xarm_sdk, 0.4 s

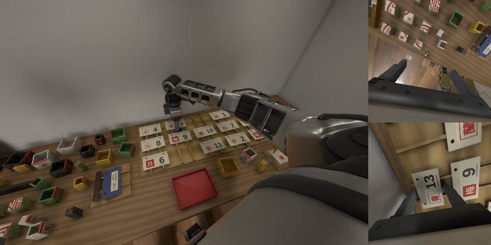R 523 -240 24, 0 0 -100, -96 28 0, 71. L 300 312 154, 0 0 -100, 0 -100 0, 110. Base. Head -31 45. Camera 110 -42 486, 60 -36 -71, -52 -86 0
right.set_servo_cartesian([523.5, -239.6, 24.1, 179.9, -0.2, -106.1])
right.set_gripper_position(551)
left.set_servo_cartesian([299.6, 312.1, 153.8, 180.0, 0.0, 0.1])
left.set_gripper_position(850)
base.move(0.0, 0.0, 0.0)
head.move(-31.1, 45.1)

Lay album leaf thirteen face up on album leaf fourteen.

right.set_servo_cartesian([523.5, -239.7, 25.1, 180.0, -0.2, -106.1])
right.set_gripper_position(420)
